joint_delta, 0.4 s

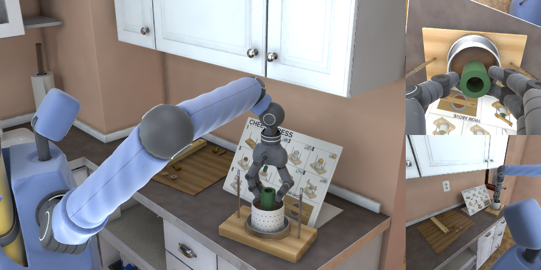R joints 154 38 -139 103 -79 44 16, 691 -351 1081, 0 1 -100, -54 84 1, 45, tips 0 -34 176, 15 33 178, -15 34 177. Torso joints 446. Base. Camera 30 -1475 1826, 34 86 -39, 93 -38 -3

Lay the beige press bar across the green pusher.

R500499500498499501499508t500495501i500505500m500504501 B500500500
